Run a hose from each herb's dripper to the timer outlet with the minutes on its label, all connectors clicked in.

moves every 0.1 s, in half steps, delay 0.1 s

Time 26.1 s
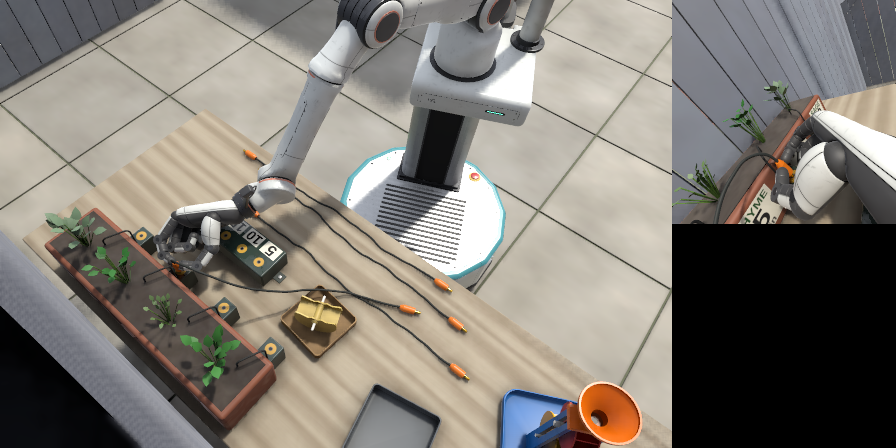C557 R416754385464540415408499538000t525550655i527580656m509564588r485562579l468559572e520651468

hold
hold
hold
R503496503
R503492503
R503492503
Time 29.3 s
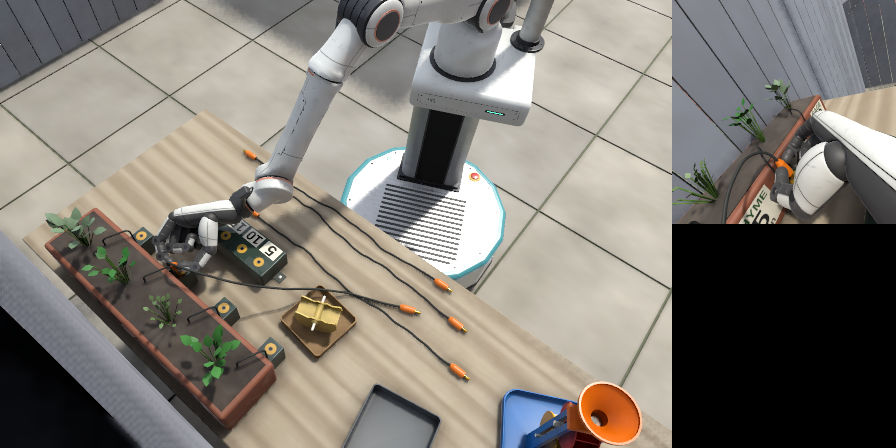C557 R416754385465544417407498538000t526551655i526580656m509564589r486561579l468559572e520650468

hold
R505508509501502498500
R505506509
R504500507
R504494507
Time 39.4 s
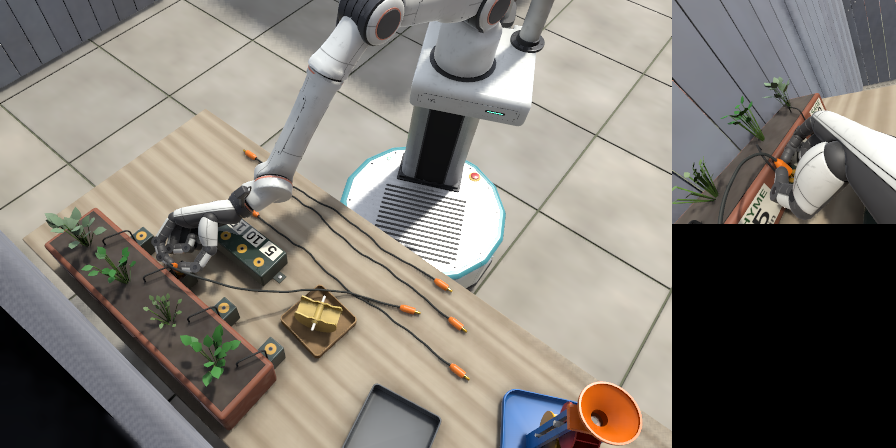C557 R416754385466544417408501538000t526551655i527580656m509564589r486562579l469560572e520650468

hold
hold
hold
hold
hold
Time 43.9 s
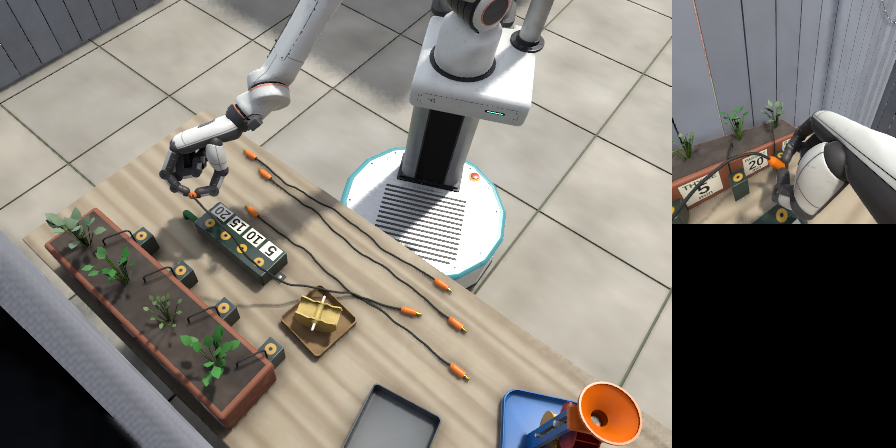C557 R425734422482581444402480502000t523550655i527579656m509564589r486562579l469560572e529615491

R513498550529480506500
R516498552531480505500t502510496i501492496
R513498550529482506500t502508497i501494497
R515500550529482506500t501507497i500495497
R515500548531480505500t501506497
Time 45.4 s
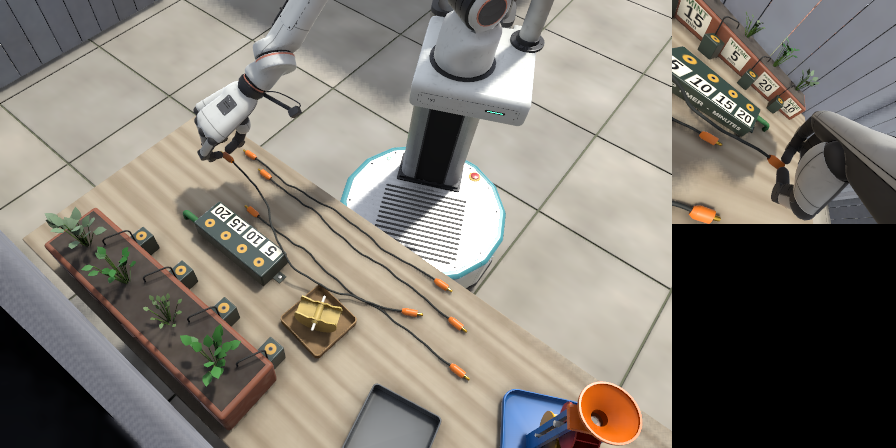C557 R435752465477596516425493434000t524551655i526580656m509564589r486562579l469560572e531609502

R511578530523486506500t501508496i501493496
R508568527516490504500t501509496i502492496
R506550519t501510496i502490495
R506528513t501512495i502489494
R504514507t502513494i502488493
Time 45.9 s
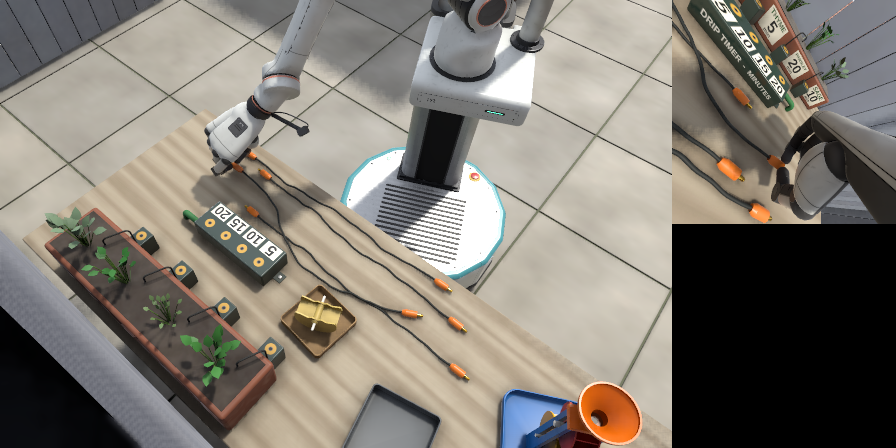C557 R436768472473593526431500428000t524551655i526580656m509564589r486562579l469560572e523618500

R504508505t502509495i502492495
R502502501t501505497i501495497
hold
hold
hold
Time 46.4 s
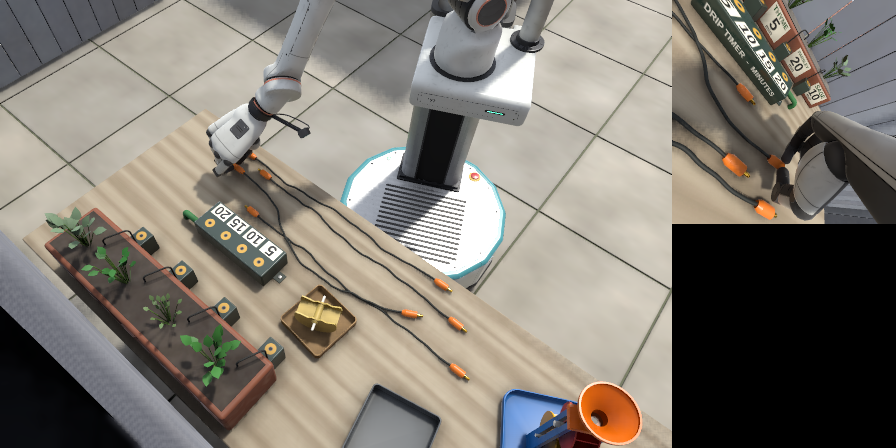C557 R436769472473593526431500428000t524551655i526580656m509564589r486562579l469560572e522618500

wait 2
R502502501
R502508501
R500510500
R500510500
R502510501
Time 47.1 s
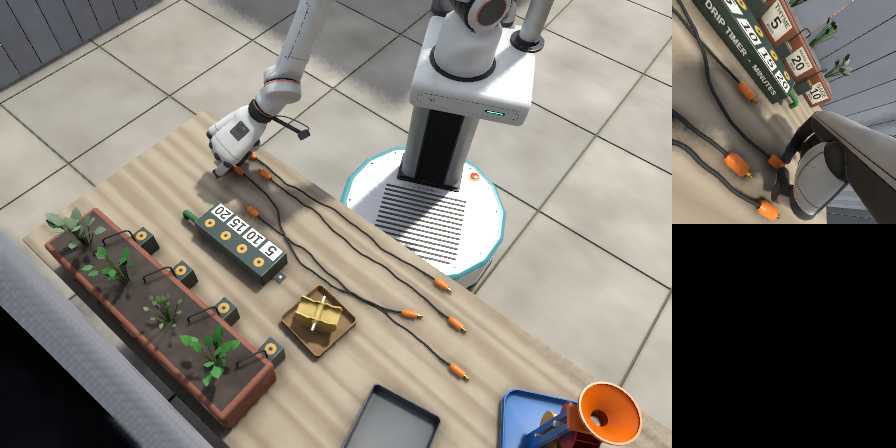C557 R436772472473593526431500428000t524551655i526580656m509564589r486562579l469560572e521620499

R502510501
R502508499
R504508499t501506498
R502496501t501508497i501494497
R502496501
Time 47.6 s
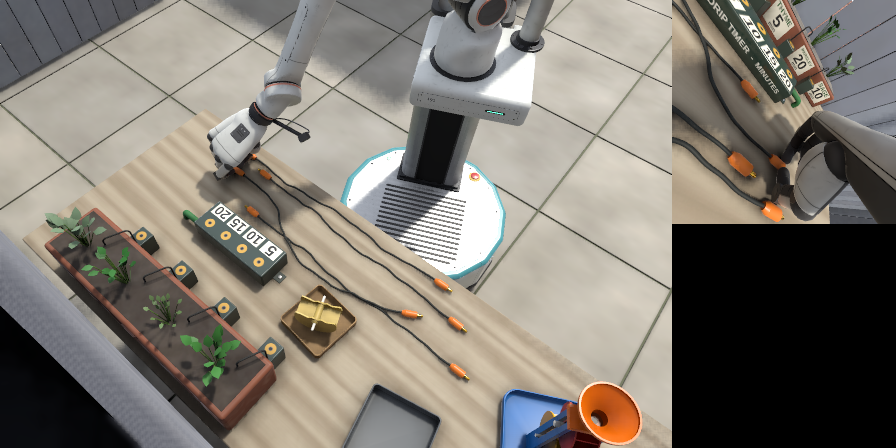C557 R436773472473593526431500428000t524551654i526580656m509564589r486562579l469560572e520621499

hold
Ri501493497
hold
hold
Rt501504498i501497498
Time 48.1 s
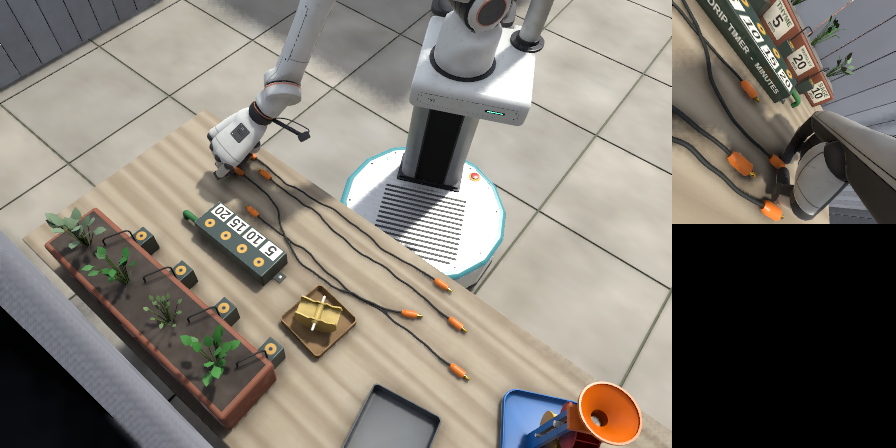C557 R436773472473593526431500428000t524551654i526580656m509564589r486562579l469560572e520621499

Rt500500499i500500499
Rt500499500i500501500
Rt500498500i500502500
Rt500497500i500503500
Rt500496500i499503500
Rt500492500i498509500m500499506r500497504l501498504
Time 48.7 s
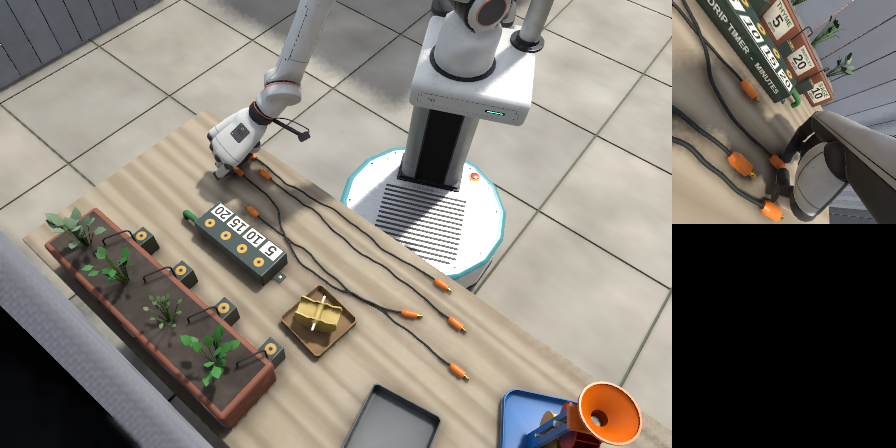C557 R436773472473593526431500428003t524549654i526582656m509564589r486562579l469560572e520621499

Rt500492500i498510500m500499508r500498504l500498504
Ri499508501m500499508r500497509l501497508
R502496499m500500509r500499505l500499505
R502490499m500500508
R504484499502498501500m500499507r500500503l501500502
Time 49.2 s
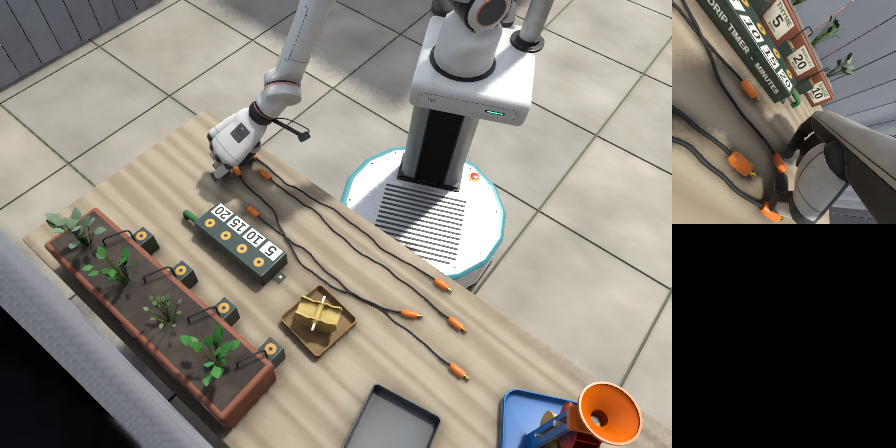C557 R436773472473593526431500428016t524540654i524593657m509562598r486558587l469556579e520621499

R505480496504498505500m500500503l501500502
R508478493506500506500l501500502
R513480488509500510500m499500501r500500503l500500502
R515482487509500510500l500500502
R514488490508500506500r500499502
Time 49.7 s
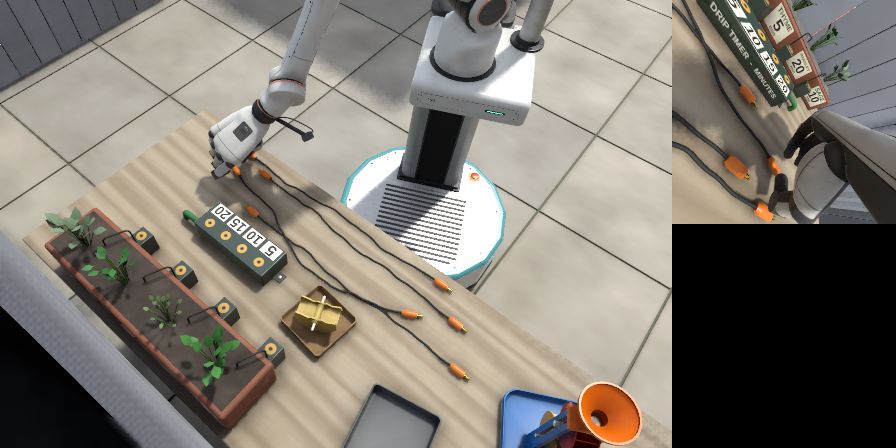C557 R437768471468590530431499427017t524539654i524593657m509562605r486558591l469556582e524617497

R510490493r500499502l501499501
R506494494l501499501
R505496496
hold
hold
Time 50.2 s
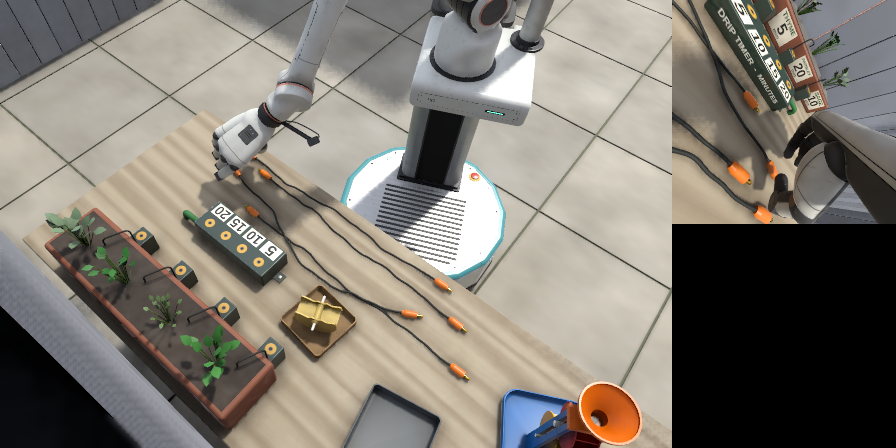C557 R439766469466588533431500427017t524540654i524593657m508562606r486557594l470555584e526616495

R502498499
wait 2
R501502502500508500500
R501508502498516501500
R500510500500518500500
R501510502500520500500
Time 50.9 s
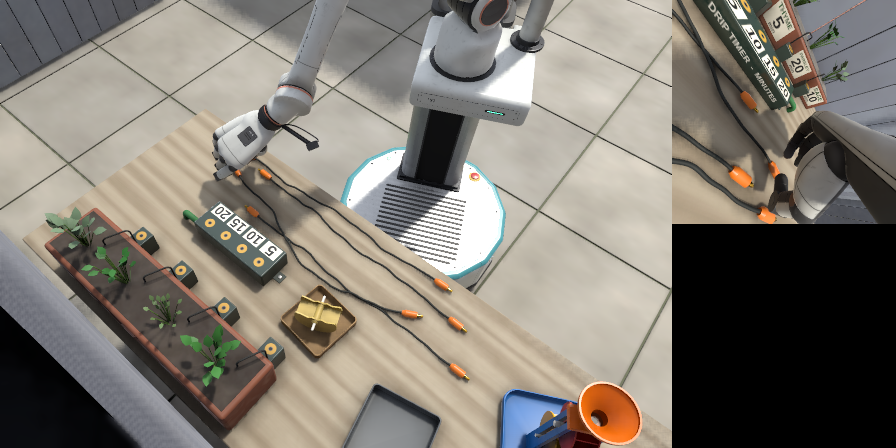C557 R439768469469588535425500434017t524540654i524593657m508562606r486557594l470555584e526617493

R501508502501520502500
R502508501501518502500
R502508499500516500500
R501510502502510499500
R501510502
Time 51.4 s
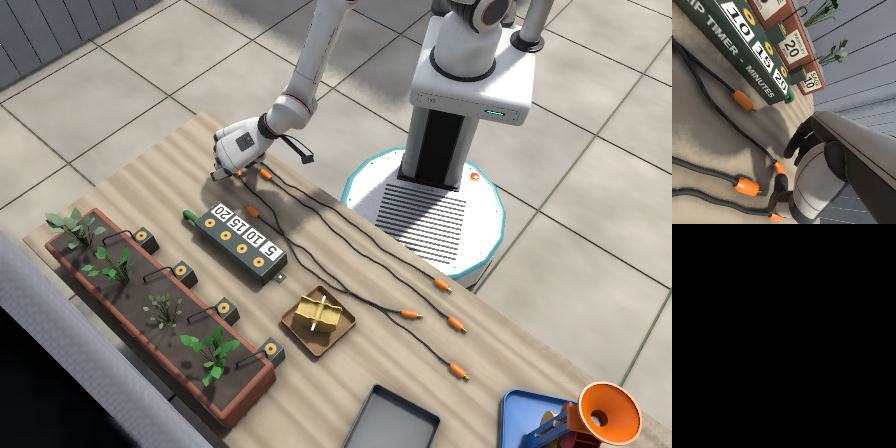C557 R439770469475589539416500446017t524540654i524593657m508562606r486557594l470555584e525620489

R502508499
R502508499
R502510499
R502510501
R502508501
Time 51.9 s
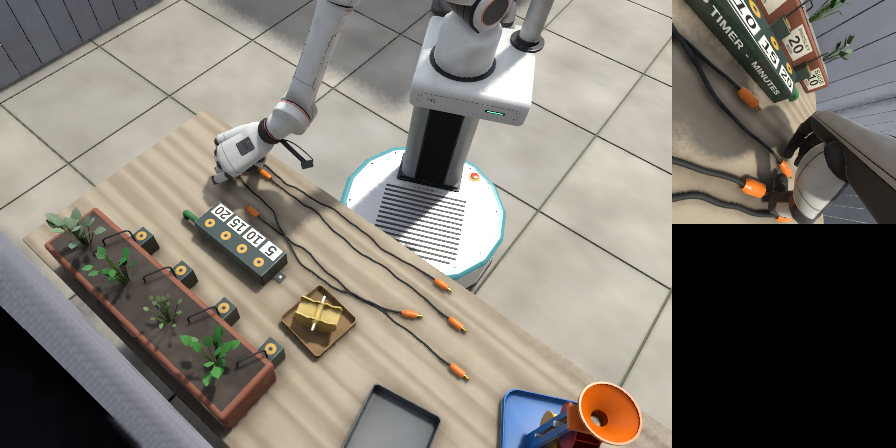C557 R439774469475588540415501447016t524540654i524593657m508562606r486557594l470555584e523622488

R502510501
R502498501
Rt501500501
R502498501i500501501
Ri500501500
hold
Ri499501500
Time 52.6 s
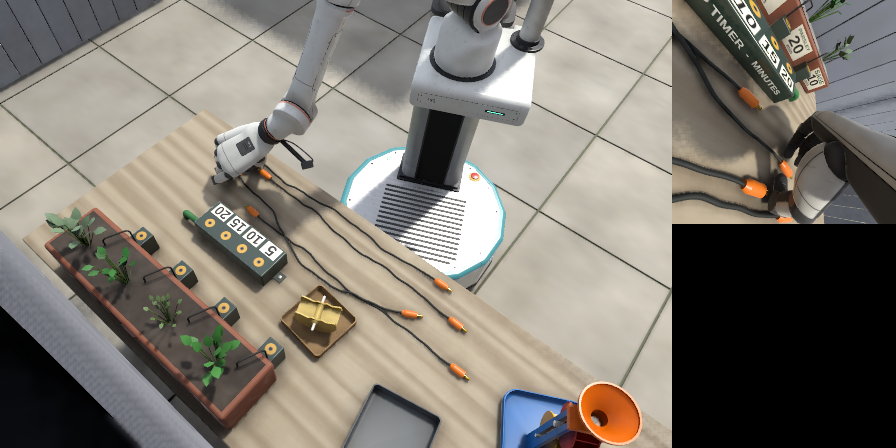C557 R439774470475588540415500447017t524540655i525593656m508562606r486557594l470555584e523623488

Rt500505500i500495500
R499500504
hold
Rt500502500i501495500
R502502501
Rt500502500i500495500
R504504501500500500500t500503500i500495500
Ri500495500
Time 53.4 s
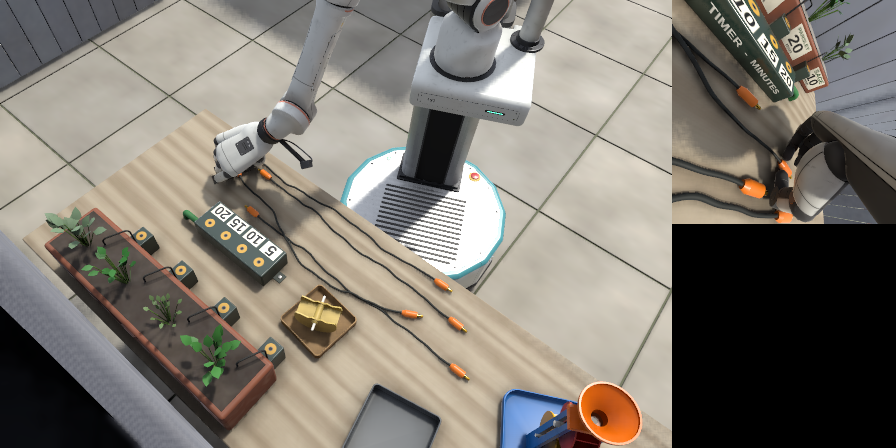C557 R439774470475588540415500447008t524545655i525587656m508561605r486557594l470555584e523623488

R505506503t500503500
Rt500503500i500495500
Rt500504500
Ri500495500
R505502503t501501499i501498499
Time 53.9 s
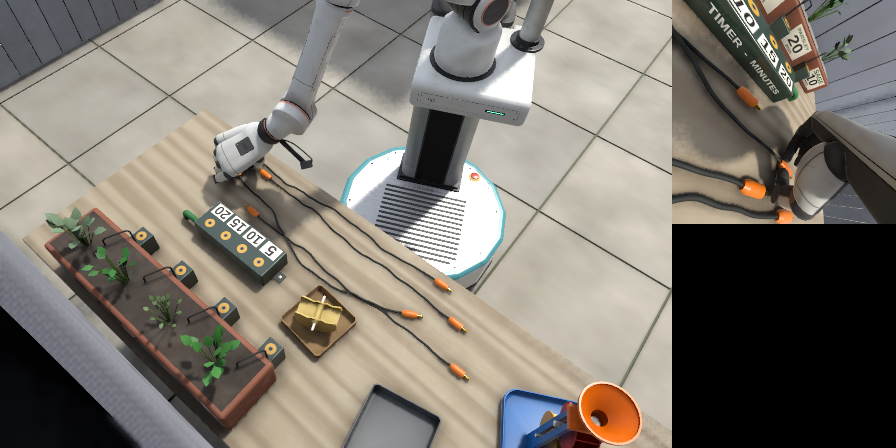C557 R439774470475588540415500447001t524550655i525583657m508561605r486557594l470555584e523623488

R505496503t502507496i502492496m500500497r500500497l500501497
R505488503t502513493i503487493m501500495r500500496l501500496
R502478501r500500496l501501496
R500474500t501509496i501491496m500500495r500500496l501501496
R502476501t501506497i500493497m500500495r500500496l501501496
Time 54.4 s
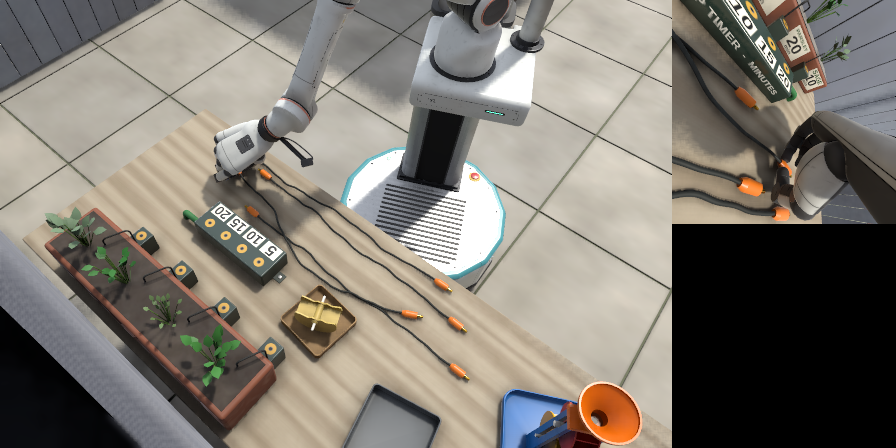C557 R439771470475588540415500447000t524551654i527582656m509561601r486557590l470556581e524621489

R502478501r499500496
R502486501m500500496r499501496l500501497
R500492500t501507497m500500496r499501496l500501497
R500496500
Rm500501496r500501496l500501497
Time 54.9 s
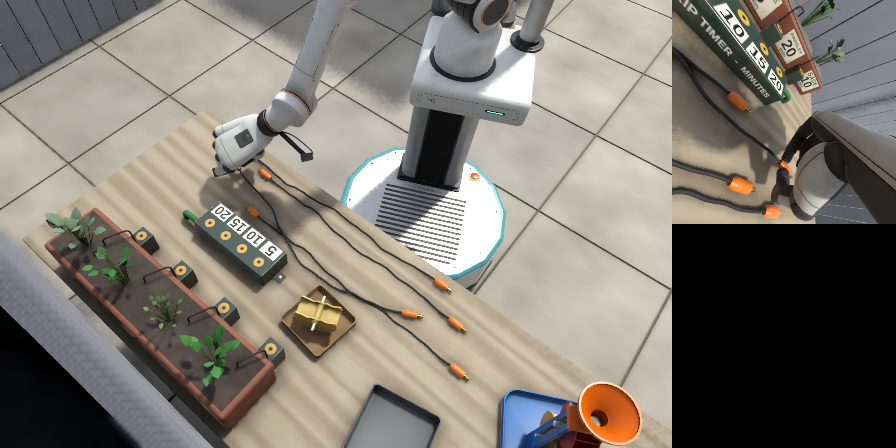C557 R439767470475588540415500447000t524550654i526582656m509562593r486558583l470558575e526618490

R502498501
hold
R501486498m500502498r500502499l500501499
R499466490496502501500
R497442484490506501500t501509497i501492497r499502499
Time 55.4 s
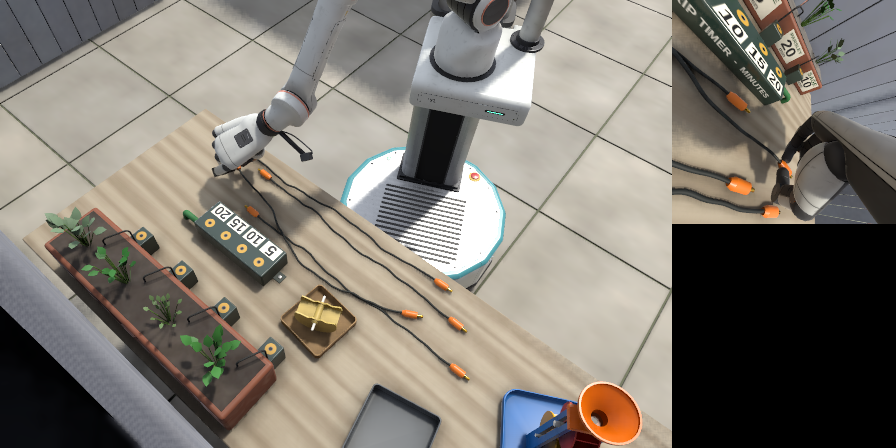C557 R439765469475588540415500447001t524550654i526582656m509564589r486559580l469559572e528616490

R494422481479510500500t501508497i501493497r499502499
R494414479470514499500t501509496
R494418479466516500500i502492496
R493428477466516500500t502510495i502491495
R490440476468516499500t502512494i502489494
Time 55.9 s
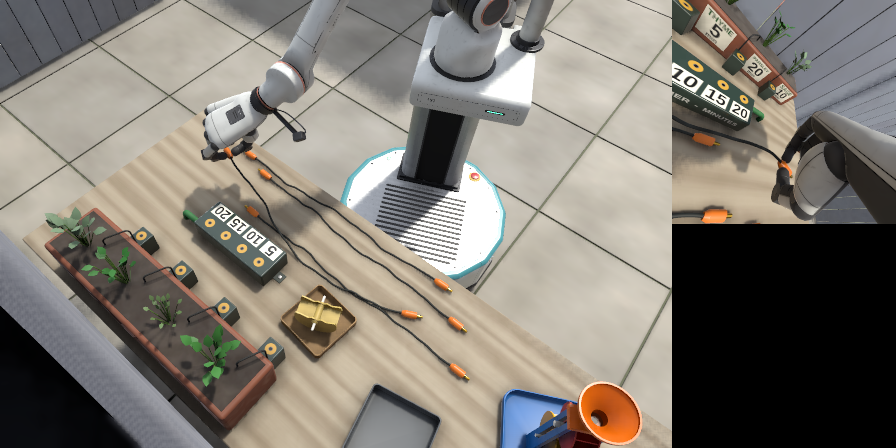C557 R437746462478595521410488458001t524550655i526582656m509564589r485561579l469560572e538605497

R489448470468518499500t502514493i502487493
R489458464468516499500t502510495i502491495
R490466459466516500500t502508496i502492496
R489474457466516500500t502510495i502491495
R488484455468516499500t502512494i502489494
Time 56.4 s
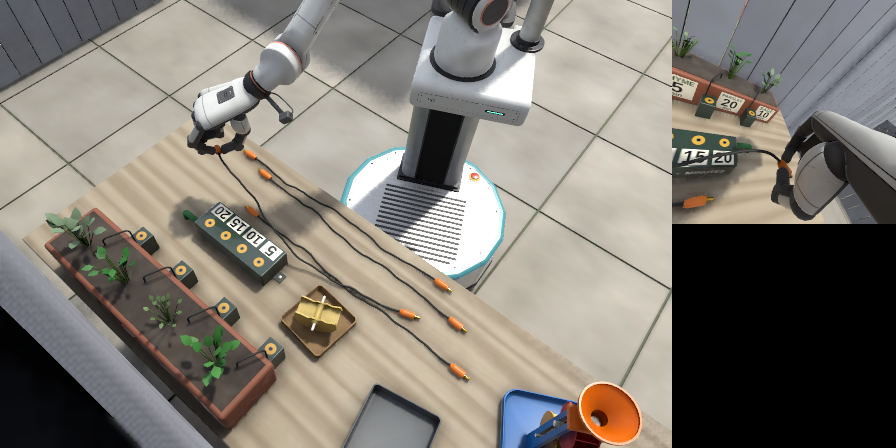C557 R434735452480598497405480476001t524550654i526582656m509564589r485561579l469560572e541603499

R488490454467516502500t502514493i502487493
R488494454467516502500t502515492i502486492
R488498454466516500500t502517491i502484491
R488500454466516500500t502515492i502486492
R490500455467516502500t503517491i503484491
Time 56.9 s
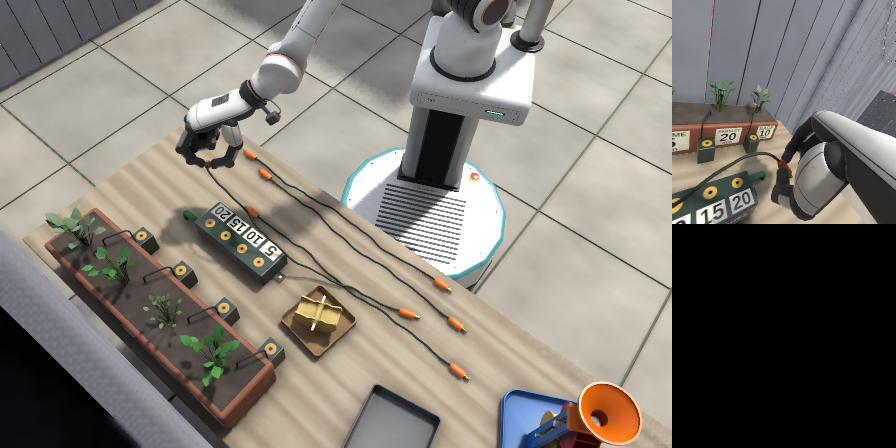C557 R430732437478592468403477500001t524550654i526582656m509564589r485561579l469560572e537607495

R490500453467516502500
R490500453467516502500
R487500452467516502500
R487502452466516500500
R489502449466516500500
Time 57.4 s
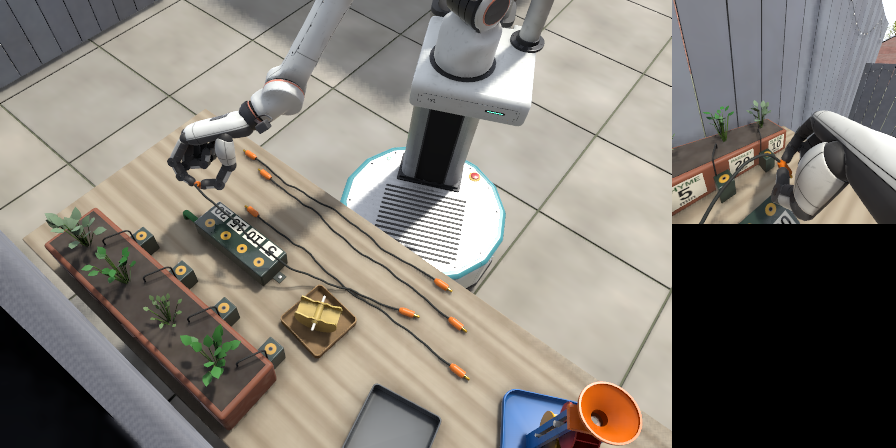C557 R426732422471579446404480522001t524550654i526582656m509564589r485561579l469560572e533613488

R489502445467518502500
R489502443467518502500
R488504439469516501500
R484508434469516501500
R485518429466516500500
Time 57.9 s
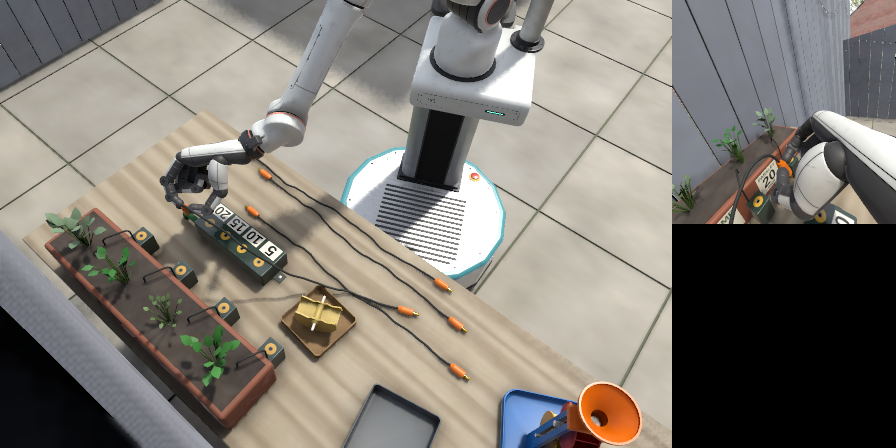C557 R422733405461560430409490541001t524550654i526582656m509564589r485561579l469560572e529623477

R483536426471514501500
R485558429482510501500
R489560449490506501500
R494544475
R499522490
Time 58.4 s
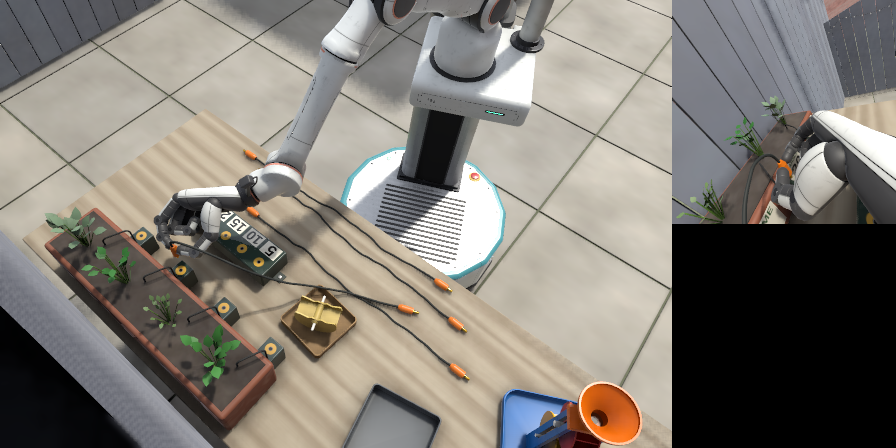C557 R417744388455546424414499550001t524550654i526582656m509564589r485561579l469560572e526640467

R501514498
R502508499t502513494i502488494
Rt502509496i502492496m500500499r500501499l500500499
Rt501507497i501493497
Rl501500500
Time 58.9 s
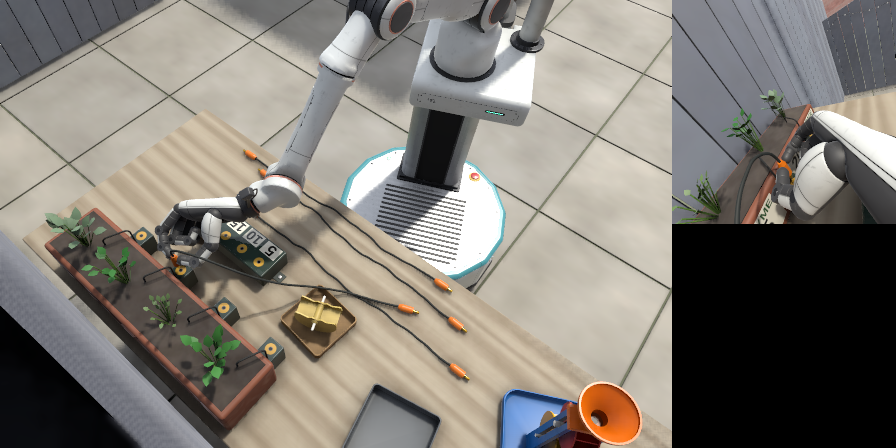C557 R417748386454546424414498551001t524550655i526582656m509564588r485562579l468560572e525644465

hold
R502504501
R504516501
R504518501
R502510501
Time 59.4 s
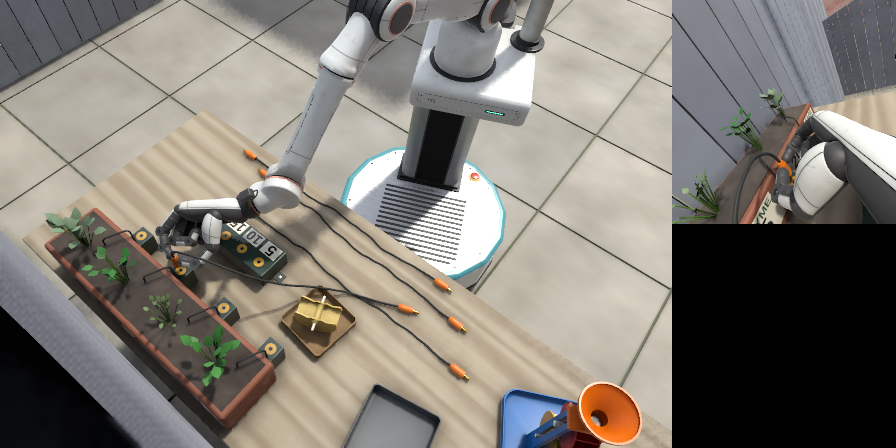C557 R417750386454546424414498551001t524550655i526582656m509564588r486562579l469560572e524646465

hold
R502498501
hold
hold
hold
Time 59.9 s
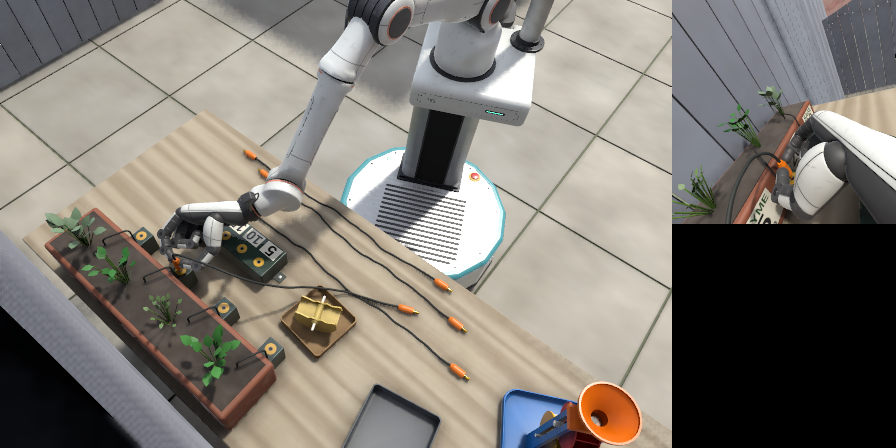C557 R417752386454546424414498551001t524550655i526582656m509564588r486562579l469560572e524647464

R503498503
R503500503
R502502501
hold
R502502501
R501502502
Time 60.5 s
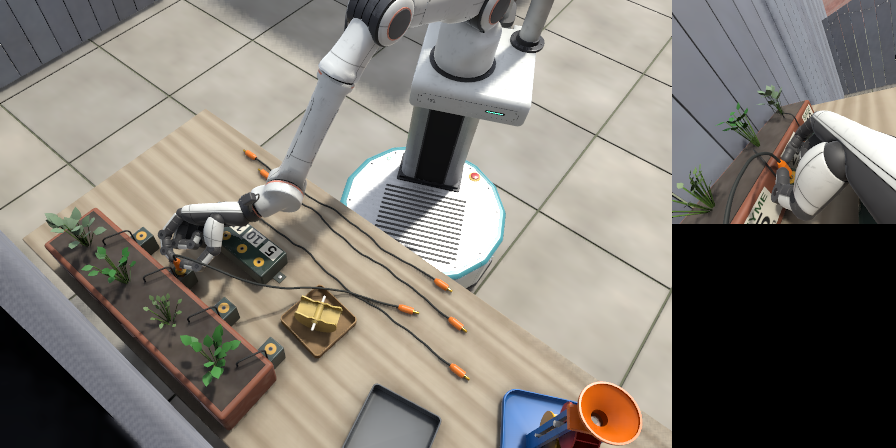C557 R417753386454546424414498551001t524550655i526582656m509564588r486562579l469560572e524648464

R501502502
R502502501
R502506501
R502508501t501508496i501492496m500500501r500499500
R502510501t502510495i502491495
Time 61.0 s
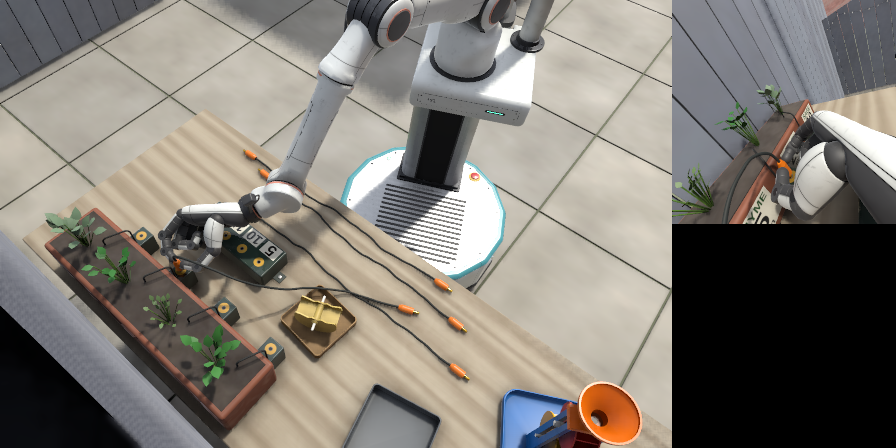C557 R417753386454546424414498551001t525550655i526582656m509564588r486562579l469560572e524648464

R502510501t501512494i502489494
Rt501514494i503487494
R502498501t500515493i503486493
Rt500516492i503485492
hold
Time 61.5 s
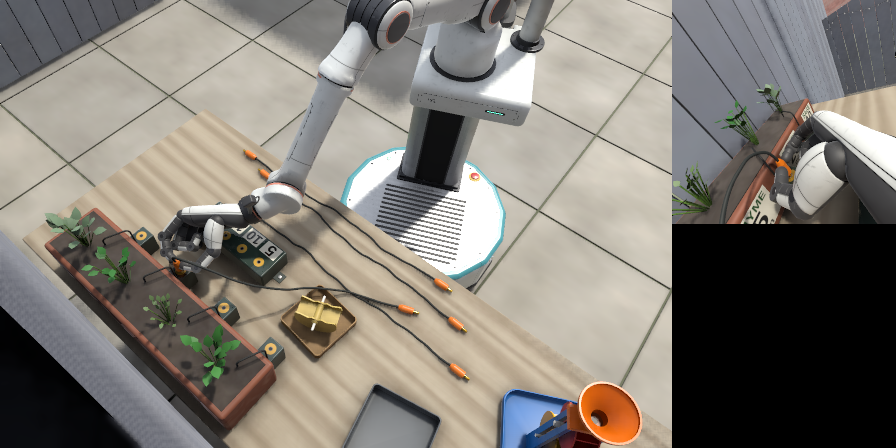C557 R417754386454546424414498551001t526550654i527581656m509564589r486561579l469560572e524649464

hold
hold
hold
R503500503
R504502505
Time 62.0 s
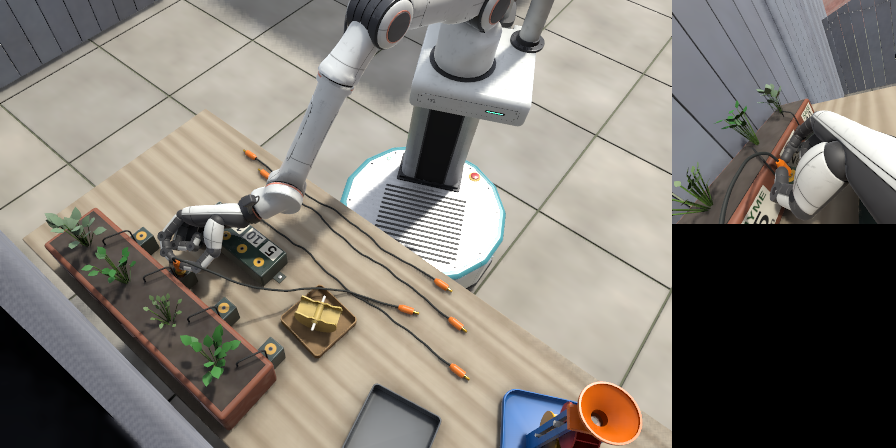C557 R417754386454546424414498551001t526550654i527581656m509564589r486561579l469560572e524649464

R504504505501500498500
R504508505505500496500t500517492i502484491
R503512503509500495500
R503516503509500495500
R506518505
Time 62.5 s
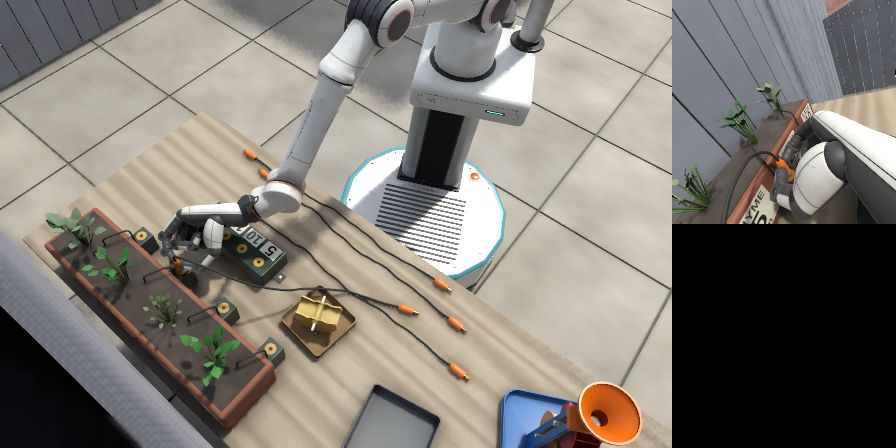C557 R417755386455550426414498551001t526550655i526581656m509564589r486561579l469560572e524648464

R506518505
R506514505501502498500
hold
hold
R505506503
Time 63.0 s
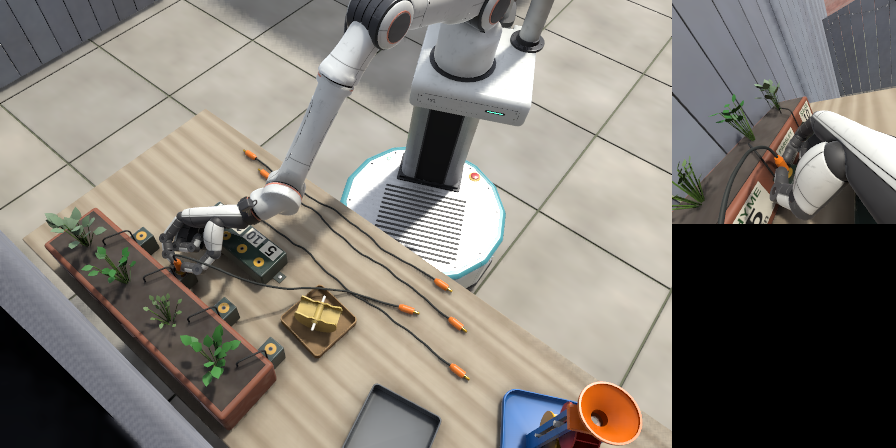C557 R417757387455551427414498551001t526550655i526581656m509564589r486561579l469560572e524649464

hold
hold
hold
hold
hold
